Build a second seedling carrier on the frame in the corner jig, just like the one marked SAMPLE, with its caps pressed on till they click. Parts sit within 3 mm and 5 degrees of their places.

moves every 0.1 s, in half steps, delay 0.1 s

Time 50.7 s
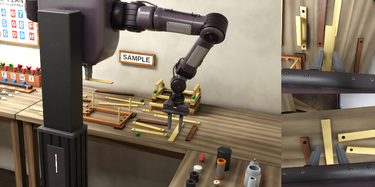C519 R546678624500600500406500533037e569553577 L435654726500600501533500594023e372549710

L556500377e538512509
L557500378e553516510
L553500380e567516509
L553498384
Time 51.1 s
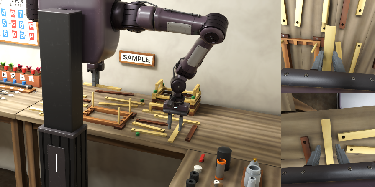C519 R546678624500600500406500533037e569553577 L448655699500600500533500594023e384552712

L544498400
L533502424
L519522453
L507544478
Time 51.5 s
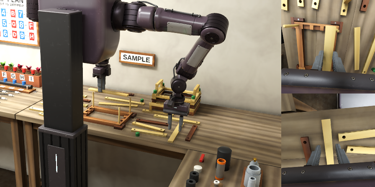C519 R546678624500600500406500533037e569553577 L456657682499600500533500594023e396557712

L501570491
L499586498
L497572499e512536491
L497548499
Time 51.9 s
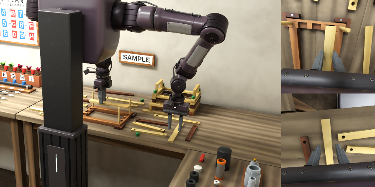C519 R546677624500600500406500533037e569553577 L456673681499600500533501594023e399567710

L497522499
hold
hold
hold
hold
